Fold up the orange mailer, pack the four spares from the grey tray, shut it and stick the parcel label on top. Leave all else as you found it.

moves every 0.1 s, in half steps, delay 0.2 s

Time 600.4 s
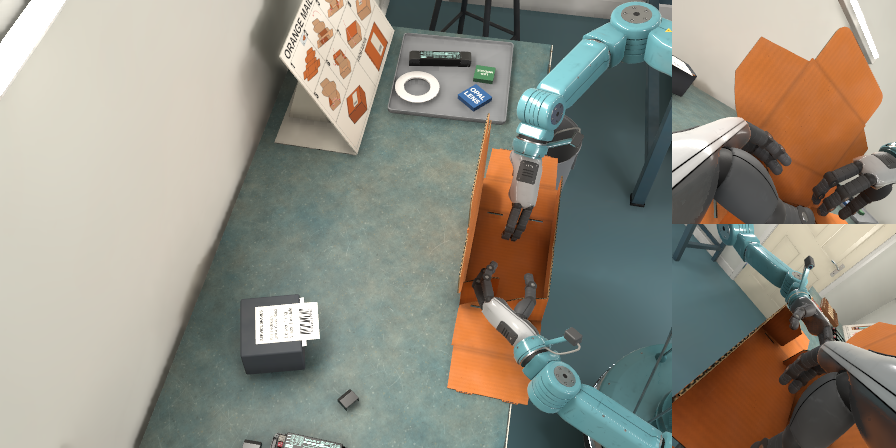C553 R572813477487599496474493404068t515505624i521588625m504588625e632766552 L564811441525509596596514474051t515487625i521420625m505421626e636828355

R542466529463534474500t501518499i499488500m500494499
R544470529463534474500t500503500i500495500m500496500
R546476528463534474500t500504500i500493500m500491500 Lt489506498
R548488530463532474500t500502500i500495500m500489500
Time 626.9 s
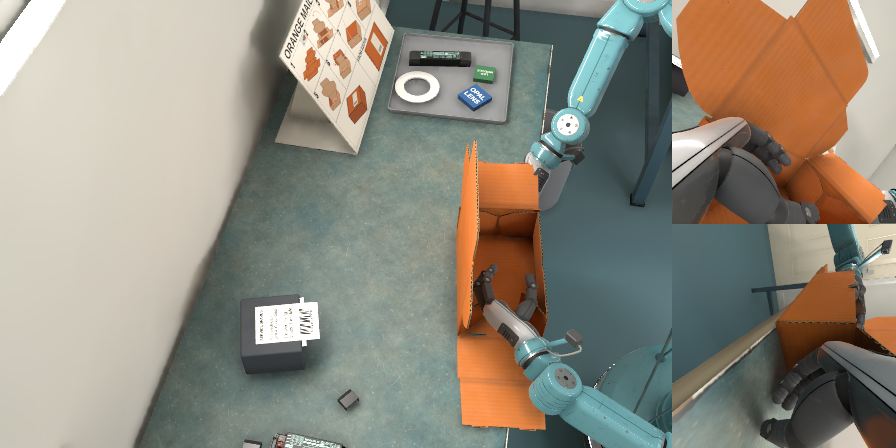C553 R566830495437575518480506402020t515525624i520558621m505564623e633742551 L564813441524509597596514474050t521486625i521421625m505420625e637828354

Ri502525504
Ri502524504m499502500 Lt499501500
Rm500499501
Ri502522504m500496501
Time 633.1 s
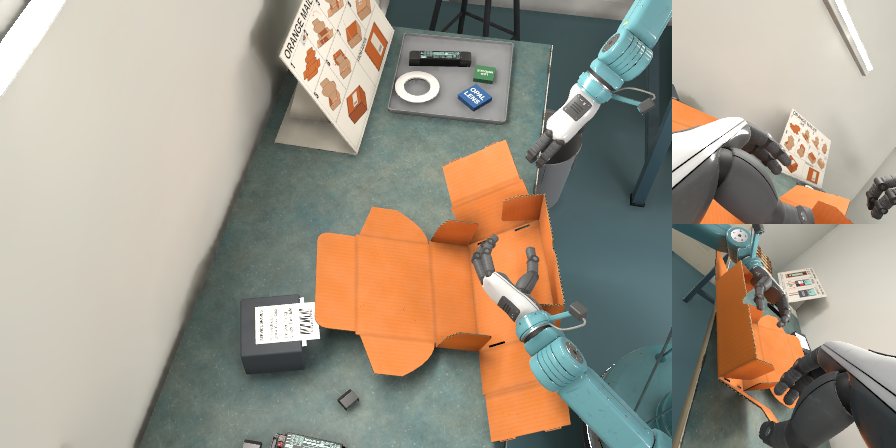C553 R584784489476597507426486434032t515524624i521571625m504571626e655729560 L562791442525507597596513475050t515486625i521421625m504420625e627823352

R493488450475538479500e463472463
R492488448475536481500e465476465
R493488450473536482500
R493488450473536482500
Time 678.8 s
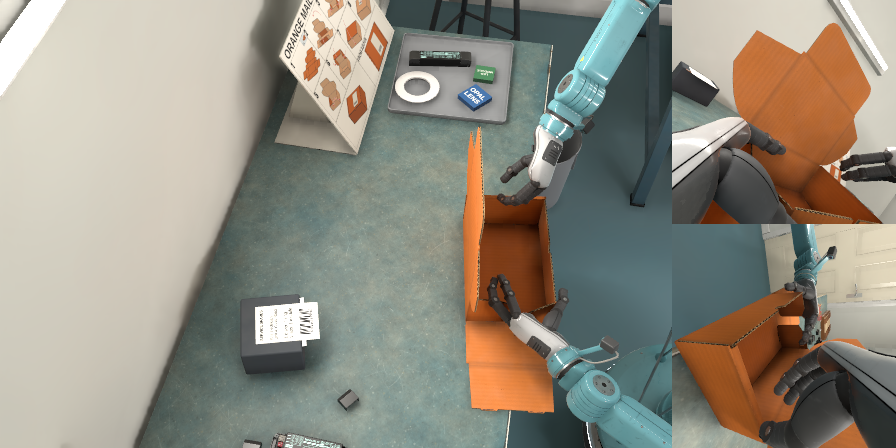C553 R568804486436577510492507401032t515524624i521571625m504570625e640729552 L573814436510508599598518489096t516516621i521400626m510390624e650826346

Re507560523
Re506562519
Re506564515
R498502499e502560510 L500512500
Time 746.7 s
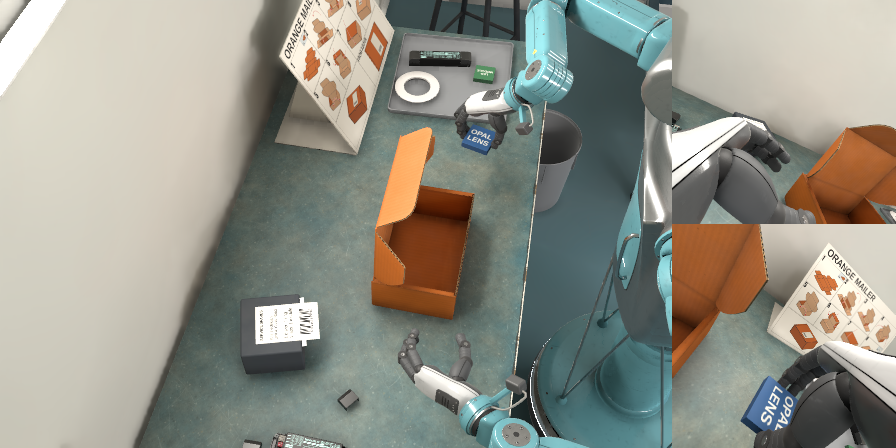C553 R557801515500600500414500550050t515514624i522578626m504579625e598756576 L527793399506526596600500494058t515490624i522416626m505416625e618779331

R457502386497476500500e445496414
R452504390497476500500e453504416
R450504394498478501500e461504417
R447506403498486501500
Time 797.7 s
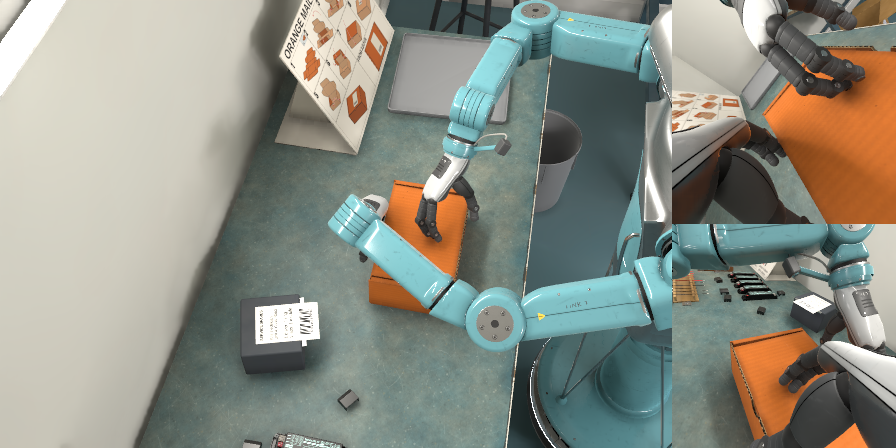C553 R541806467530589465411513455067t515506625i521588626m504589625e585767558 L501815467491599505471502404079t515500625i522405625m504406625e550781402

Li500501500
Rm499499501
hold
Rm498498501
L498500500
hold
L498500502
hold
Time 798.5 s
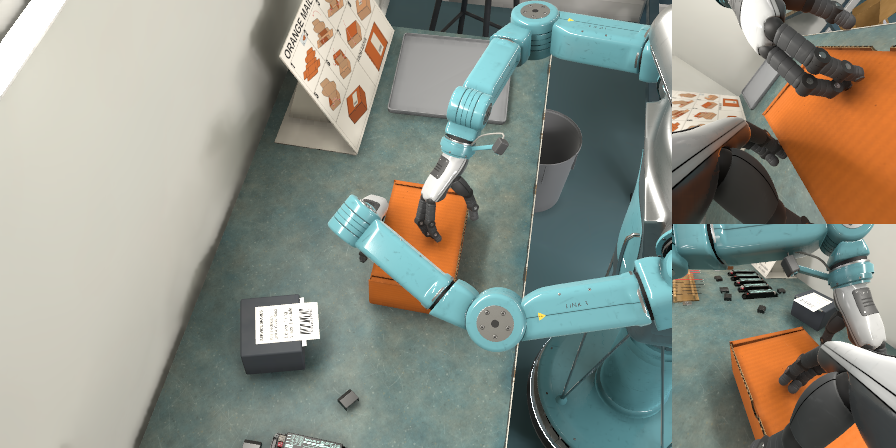C553 R541806467532588466412514456067t515506625i521588626m504588625e585767557 L501815467491599505471502404078t515500625i521407626m504406625e550781402

hold
hold
R504474500t500504500i500495500m500494500 L490464494t500496500i500504500m500505500
R506442504502496500500t500509500i500490500m500489500 L482428486502498500500t500491500i500509500m500511500
R500438512506488510500t500510500i500489500m500488500e498460504 L483424474510486502500t500490500i500510500m500512500
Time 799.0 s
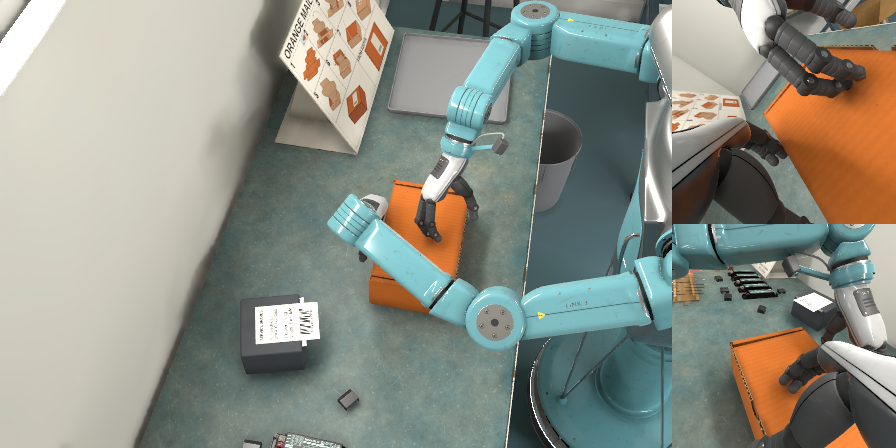C553 R541806467532588466412514455067t515506625i521588626m504588625e585767557 L501815468491599505471502404078t515500625i521407626m504406625e550781402

R494464524510480518500t500510500i500488500m500488500e502470508 L487446462518474502500t500490500i500510500m500512500
R487484528510474520500t500509500i500495500m500494500e506484512 L489474454526464504500t500491500i500510500m500512500
R487494530510474520500t500503500i500495500m500496500 L493492450532456505500t500491500i500511500m500507500
R487498530512474522500t500504500 L497502448534454505500t500491500i500506500m500506500
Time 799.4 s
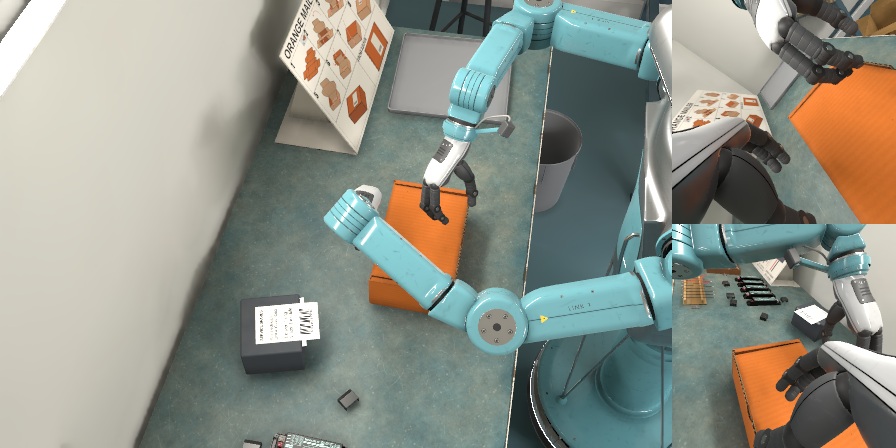C553 R541796470528592472415511449044t516516625i521575626m504574626e585761559 L497801463489599510480508402056t515490625i521418626m505419626e550777397

R489498530512474522500t500503499i500496499m500498499 L499504448534454505500t500501500m500502500
R489498532512474522500t500509498i500494499m500497499 L499504450534454505500t501493499i500508499m500506499
R489500532512474522500t500501500i500501500m501500500 L499504452536452507500t500498500i500502500m500502500
R489500530512474522500i500502500m500501500 L499504452536452507500t500495499i500504499m500502499
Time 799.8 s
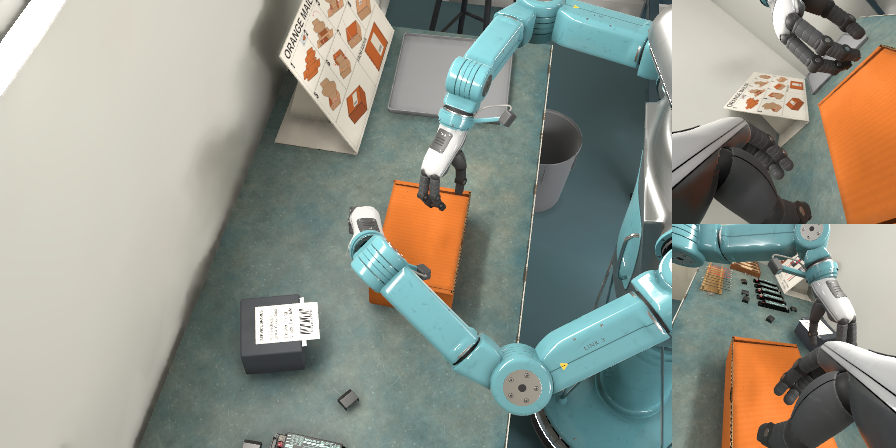C553 R538795477518597484425503434033t516522625i521570625m504570625e586760561 L496800452478594528512531406038t515481625i521427626m505428626e559790377

R489500532510474520500 L499506452534454505500t500498500i500498500m500499500
R489498532510474520500i500501500 L499506452534454505500t500499500
R489500532512474522500 L499506454534454507500
R489500530512474522500 L499504454534454507500
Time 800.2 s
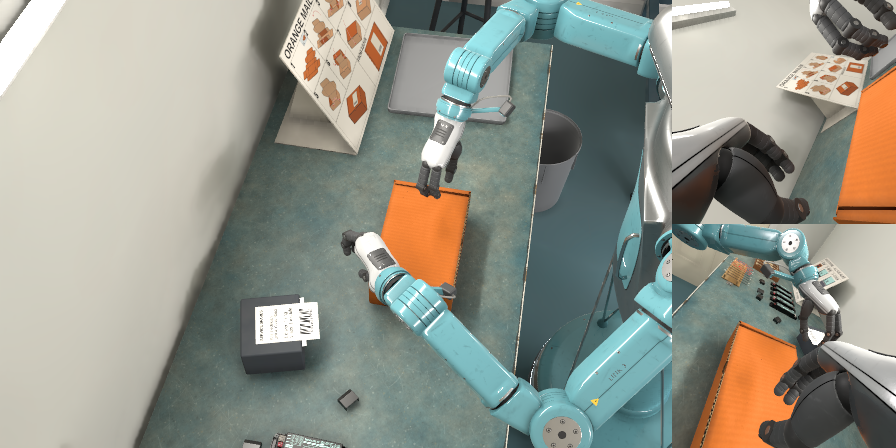C553 R535795484504600494440497420031t515524625i521570625m504570625e588760564 L495800442462583540541554426030t515477624i521432625m505431625e573800364

R489500532512474522500 L499504456534454505500
R489500534512476522500 L497506456534452505500
R489502532512476522500 L495508454534452507500e570590595
R489502534512474520500 L487518452534452507500e564580613
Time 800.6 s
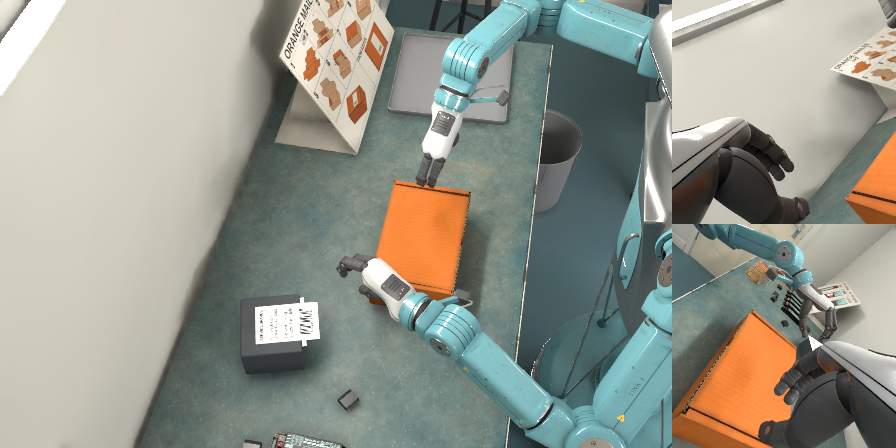C553 R532795491488599501457496410032t515523625i521570625m504570625e591761568 L494800433444570544558571459032t515477624i521430625m505430625e588812363

R491500532510476518500 L477532454530454505500e550558617
R494500520506486512500 L461552465520470500500e523528576
L452562479508486500500
L464542489
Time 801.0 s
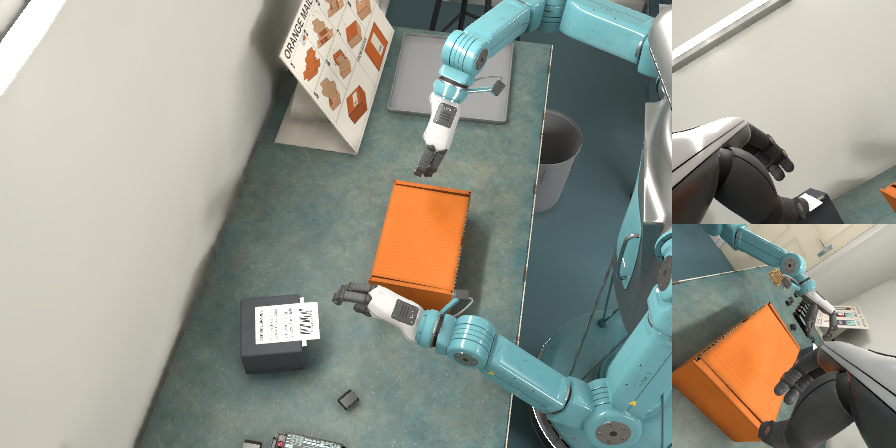C553 R529795498472596505474498403032t515523625i521570625m504570625e594762571 L491803422427557538561579499032t515477624i521430625m505430625e602828383

R500500500500500500500 L486516498
hold
hold
hold
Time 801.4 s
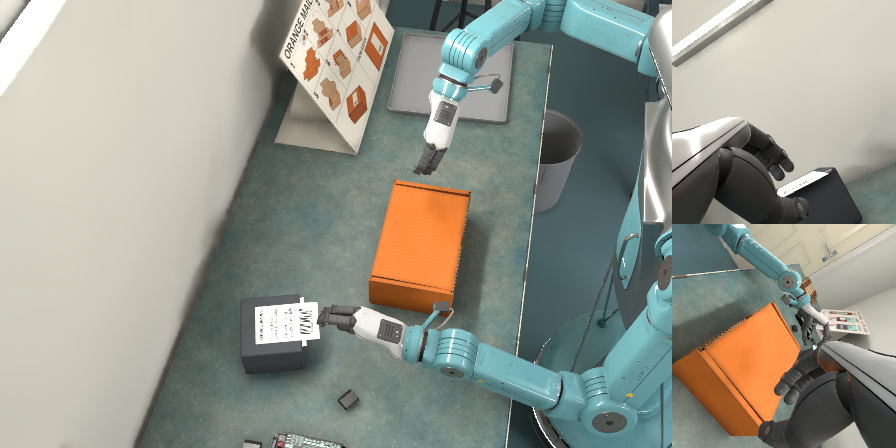C553 R529795499469595506477498403032t515523625i521570625m504570625e594762572 L484812419425556535561579505032t515477624i521430625m505430625e601828387

hold
L488502508t500497500i500502500
L474506515t500492499i500505499m500502500
L468506517t500495500i500505500m500504500
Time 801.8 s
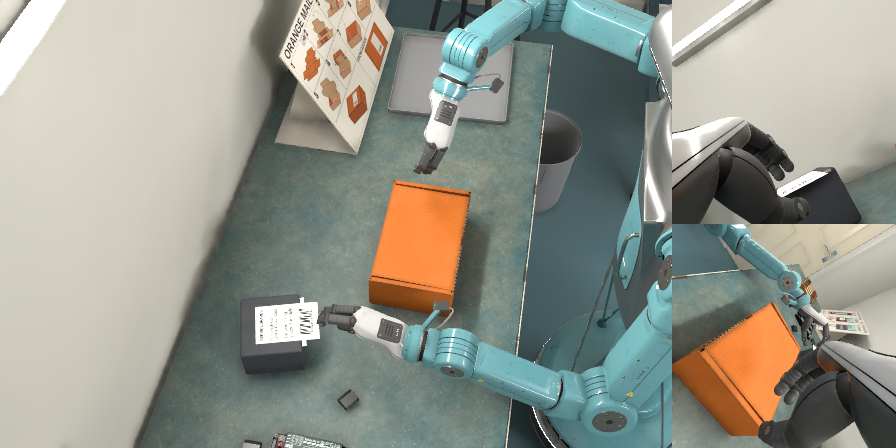C553 R529795499469595506477498403032t515523625i521570625m504570625e594762572 L484812419425556535561579505032t515477624i521430625m505430625e601828387

L470504513m500504500
L472502505t501492498i500505499m500503499
L476500500t499500500i500501500m500501500
L484500498t500502500i500499500
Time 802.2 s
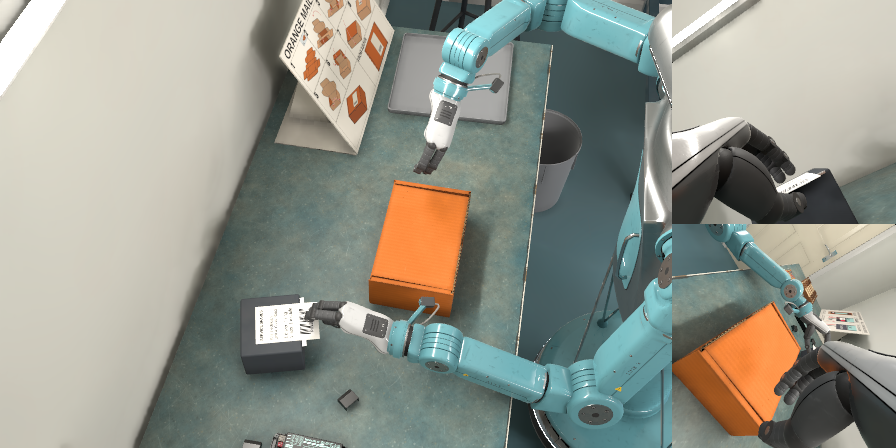C553 R529795499469595506477498403032t515523625i521570625m504570625e594762572 L478813422425556535561579505021t515471624i521435625m505434625e596827390

hold
hold
Lt500499500i500502500m500502500
Lt500497500i500504500m500504500
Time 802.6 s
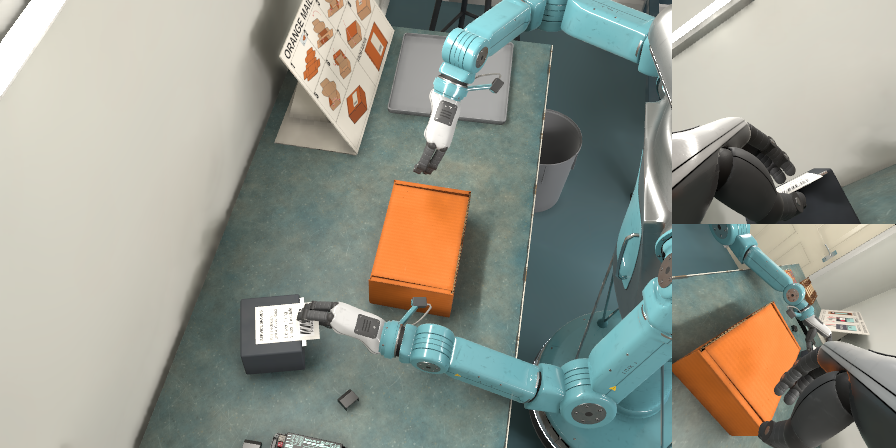C553 R529795499469595506477498403032t515523625i521570625m504570625e594762572 L475813422425556535561579505021t515471624i521435625m505434625e592826390

Lm500504500
Lt500497500i500504500m499504500
Lt500497500i500504500m499504500
Li500504500m500505500
Lt500497500i500504500m500505500
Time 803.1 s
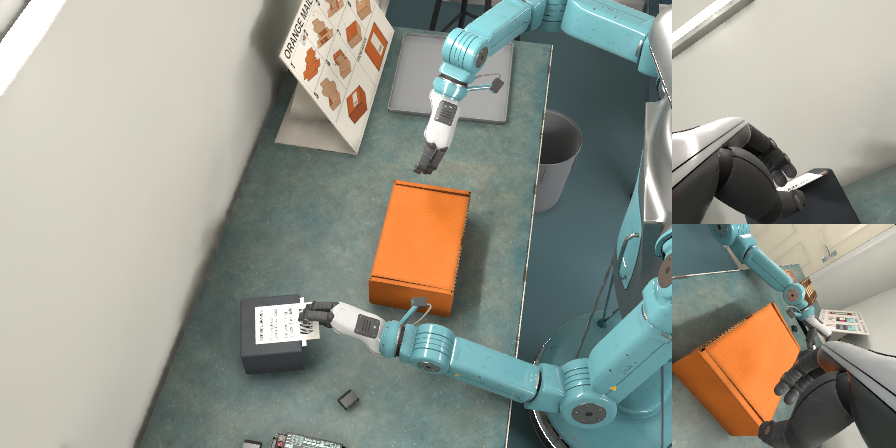C553 R529795499469595506477498403032t515523625i521570625m504570625e594762572 L475813422425556535561579505014t516468624i521439625m504439625e592826390

Lt499497500i500504500m500505500
Lt499497500i500505500m500502500
Lt500502500i500505500m500500499
Lt501495499i500503499m500503499
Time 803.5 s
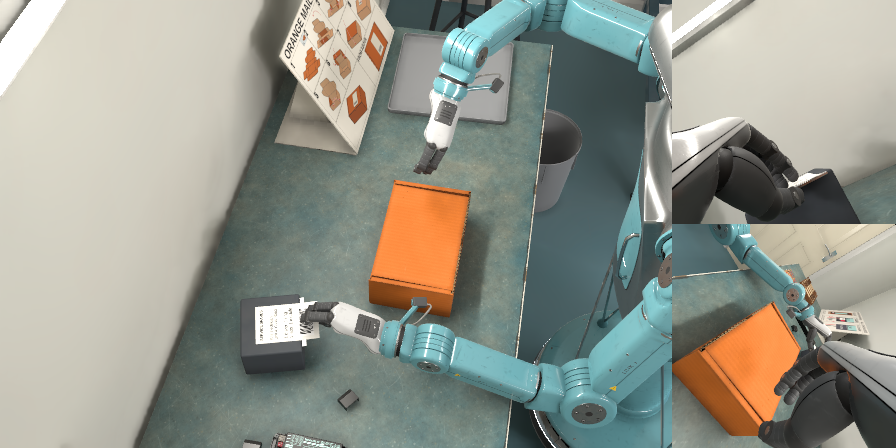C553 R529795499469595506477498403032t515523625i521570625m504570625e594762572 L475813422425556535561579505006t515465624i521444625m504444626e592826390

Lt502483494i499509495m501507497
Lt503472488i499515492m501511495
Lt503473487i499517491m501513494
Li500518491
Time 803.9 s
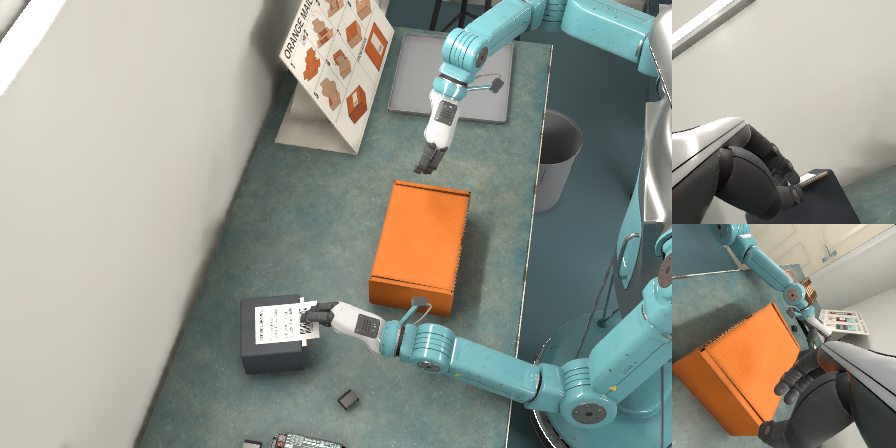C553 R529795499469595506477498403032t515523625i521570625m504570625e594762572 L475812422425556535561579505001t516462623i521449624m504444626e592826390

hold
Lm500512494
hold
hold
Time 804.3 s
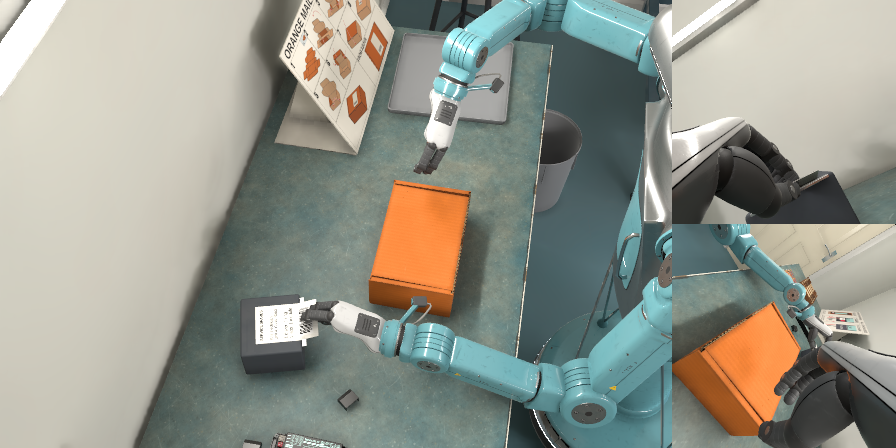C553 R529795499469595506477498403032t515523625i521570625m504570625e594762572 L475812422424555535560580505000t515459622i521449624m505445625e592826390

hold
L504492500500502504500
L508474500500502512500
L518454502500500516500
L528442503498500518500t503480491i498515492m500508496
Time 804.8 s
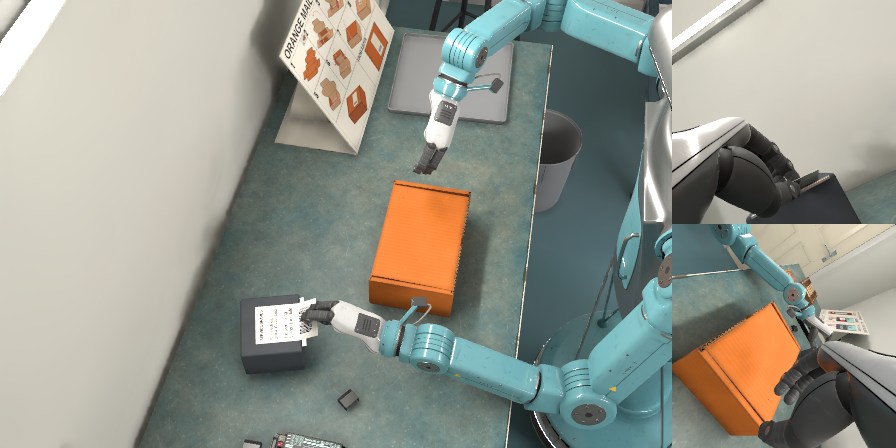C553 R529795499470595505477498403032t515523625i521570625m504570625e594762572 L475811422423553536558581505000t516459622i521449624m504447625e592826389

L536438505498500518500t502486494i498512494m500506497
L544434505500500518500i498512494
L560440517500504518500m501505497
L573450531500510516500
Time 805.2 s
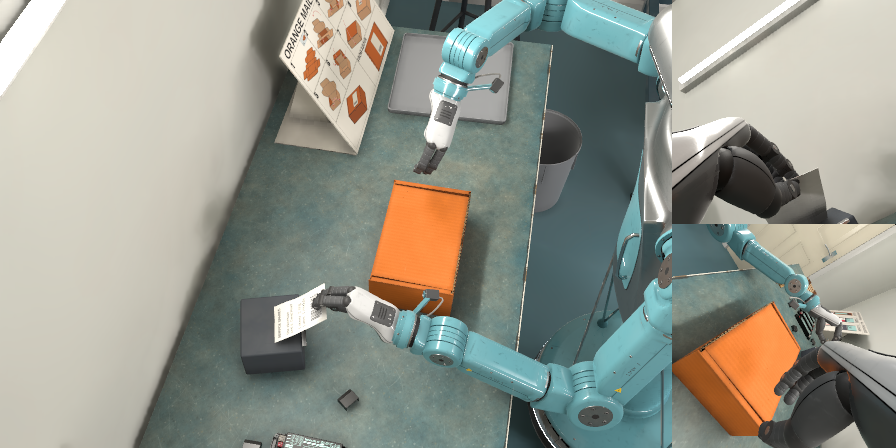C553 R529795499469595505477498403032t515523625i521570625m504570625e594762572 L481798423417543535547588504000t515459622i520449624m503448624e595827389

L585470546500516512500t502484494i500514493m501505497
L591484558500520508500t503482492i500516492m501507496
L595492564502520508500t503478490i500518491
L595494566502522508500t504477489i501519490m500508496
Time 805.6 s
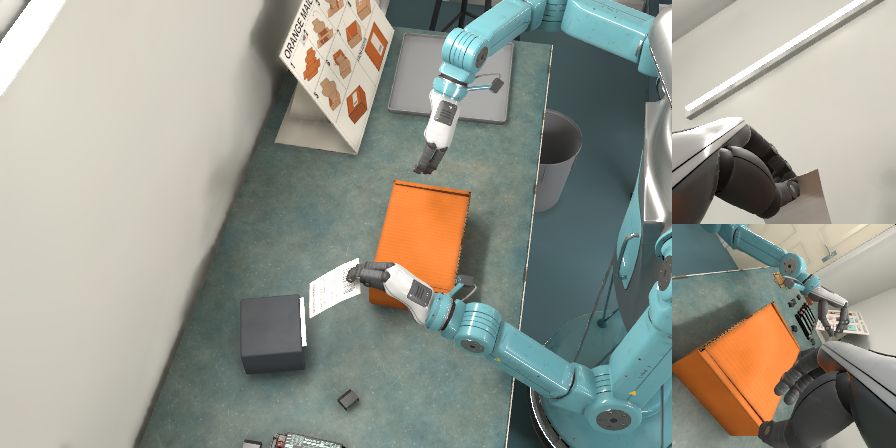C553 R529795499469595505477498403032t515523625i521570625m504570625e594762572 L497789430416535542538592500000t515459622i518449624m504448624e604829388

L595496566500522506500t503476489m500509496
L593496564500522506500
L585498568502518506500
L569504573500516504500
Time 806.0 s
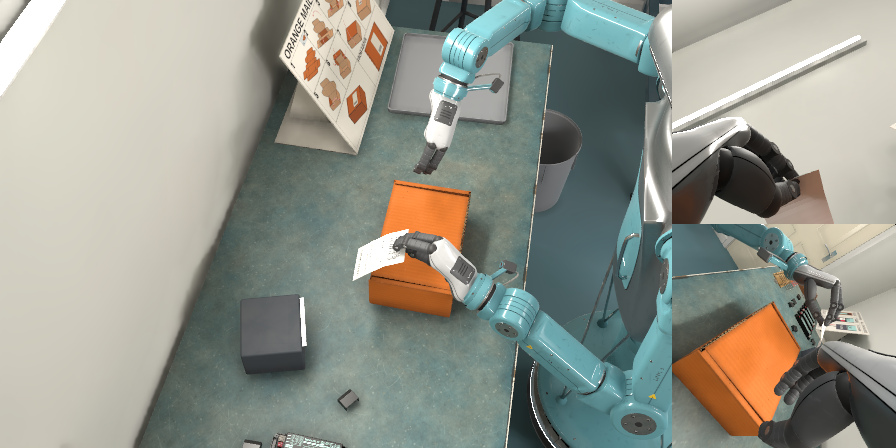C553 R529795499469595505477498403032t515523625i521570625m504570625e594762572 L518787444422531554533594495000t515458622i521450624m504448625e616831387

L546510579500510502500
L529512575
L515510546t503479490i498517491m501508495
L506504516t502485494i499514494m501506497
